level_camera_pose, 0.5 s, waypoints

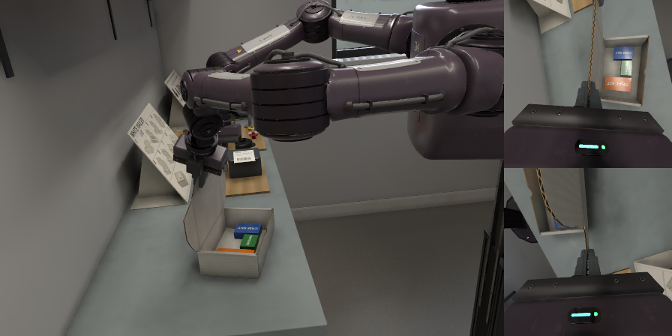R -120 438 1093, -2 99 -17, -98 1 21, 2. L -157 385 886, -20 86 48, 92 33 -20, 2. Base. Camera 1476, -3 38 92, 100 8 0
R470610523498599483402501521002 L461596471480586548592533480002 B500500500

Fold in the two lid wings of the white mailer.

R470609523498599483402502521000 L463598471451568554574566484000
